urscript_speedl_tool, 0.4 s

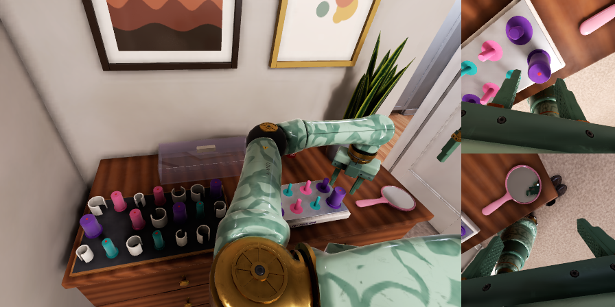R 684 388 483, 0 100 0, 99 0 -10, 110. L 380 513 481, 0 100 0, 83 0 -55, 50. Base. Camera 638, 4 64 77, 100 -6 0

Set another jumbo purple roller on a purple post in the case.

speedl(in_tool([0.000, 0.000, 0.000, 0.00, 0.00, 0.00]), a=5) # right
rq_move(0) # right
speedl(in_tool([-0.080, -0.150, -0.075, 0.00, 0.01, 0.00]), a=5) # left
rq_move(130) # left
set_base([0.000, 0.000, 0.000])
